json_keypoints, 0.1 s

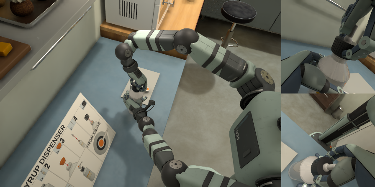R 508 -307 203, 15 -6 -99, -92 36 -16, 38, tips 14 12 104, 20 63 105, 5 63 105, -8 36 47. L 508 -308 129, -16 -93 -33, -99 17 0, 81, tips 13 9 104, 18 -88 105, 3 -88 105, -10 -88 102. Base. Camera 462 347 989, 2 -62 -79, -99 -12 7
{"right": {"points": [489.8, -300.2, 321.4, 534.4, -317.9, 207.6, 480.7, -296.8, 198.3], "thumb": [13.6, 12.1, 104.4], "index": [19.7, 63.4, 105.3], "middle": [5.1, 62.8, 104.8], "ring": [-8.4, 35.7, 47.3]}, "left": {"points": [527.3, -196.5, 169.2, 458.5, -299.4, 129.1, 557.6, -316.4, 129.0], "thumb": [12.7, 9.0, 103.7], "index": [17.7, -87.5, 104.8], "middle": [3.4, -87.8, 105.2], "ring": [-10.5, -87.6, 102.2]}, "base": [0.0, 0.0, 0.000]}

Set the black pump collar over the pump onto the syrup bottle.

{"right": {"points": [490.0, -299.7, 321.7, 527.2, -315.2, 206.6, 487.8, -298.9, 199.8], "thumb": [16.2, 36.3, 98.5], "index": [18.1, 50.4, 102.3], "middle": [5.3, 52.7, 101.8], "ring": [-8.4, 35.3, 47.6]}, "left": {"points": [527.3, -196.5, 169.2, 461.2, -299.8, 129.1, 554.9, -315.9, 129.0], "thumb": [12.7, 3.9, 104.3], "index": [17.7, -82.1, 105.2], "middle": [3.4, -82.8, 105.2], "ring": [-10.5, -82.7, 102.2]}, "base": [0.0, -0.1, 0.000]}
